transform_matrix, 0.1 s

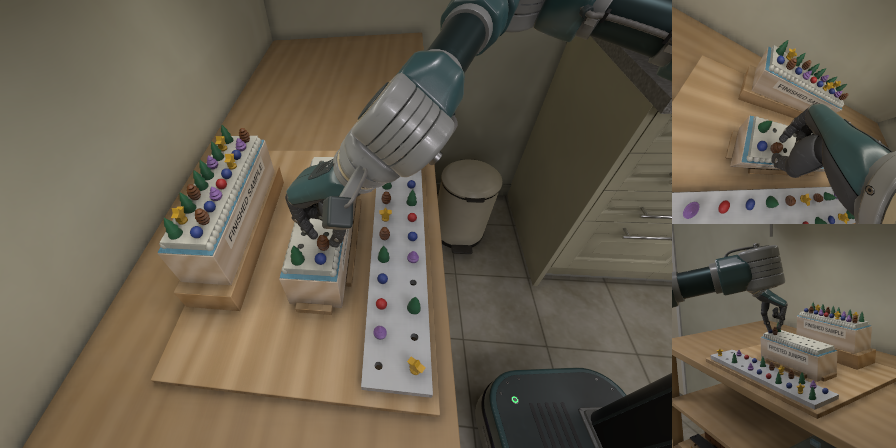R 603 -164 142, 1 0 -100, 88 -47 1, 12, tips 15 27 124, 15 63 126, 7 45 63, -10 42 56, -22 42 51. Camera 549 145 518, 7 -66 -75, -100 1 -10
matrix: 0.468 0.883 0.008 0.603 0.884 -0.468 -0.003 -0.164 0.001 0.008 -1.000 0.142; gripper: 0.012; thumb: 0.015 0.027 0.124; index: 0.015 0.063 0.126; middle: 0.007 0.045 0.063; ring: -0.010 0.042 0.056; little: -0.022 0.042 0.051

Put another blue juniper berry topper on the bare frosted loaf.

matrix: 0.453 0.892 0.007 0.586 0.892 -0.453 -0.002 -0.162 0.001 0.007 -1.000 0.159; gripper: 0.015; thumb: 0.015 0.026 0.124; index: 0.015 0.068 0.126; middle: 0.006 0.044 0.068; ring: -0.010 0.040 0.062; little: -0.021 0.040 0.055
